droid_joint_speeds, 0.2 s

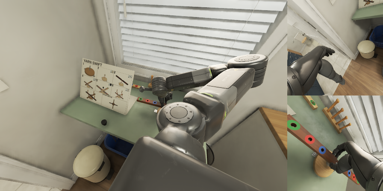R joints 73 121 -97 139 -130 89 -79, 118 -530 912, -28 4 -96, 15 -98 -9, 24, tips 16 26 124, 24 65 125, 6 64 126, -10 43 56, -22 42 51. L joints 53 76 -33 125 82 -76 19, 399 296 1055, 0 0 -100, -91 42 0, 96, tips 15 12 123, 21 -106 124, 4 -106 125, -13 -107 122, -28 -104 102. Torso joints 305. Base. Head -62 43. Camera 43 -74 1401, 32 -65 -69, -89 -46 3

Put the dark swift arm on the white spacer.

[-0.02, -0.02, -0.07, -0.02, -0.06, -0.05, 0.05, 0.90, 0.000, 0.000, 0.000, 0.000, 0.000, 0.000, 0.000, 0.000, 0.000, 0.000, 0.000, 0.000, 0.000, 0.000, 0.000, 0.00, 0.01, 0.00, 0.00, 0.00, 0.00, 0.00, 0.00, 0.000, 0.000, 0.000, 0.000, 0.000, 0.000, 0.000, 0.000, 0.000, 0.000, 0.000, 0.000, 0.000, 0.000, 0.000, 0.000, 0.000, 0.000, 0.00, 0.00, 0.00]
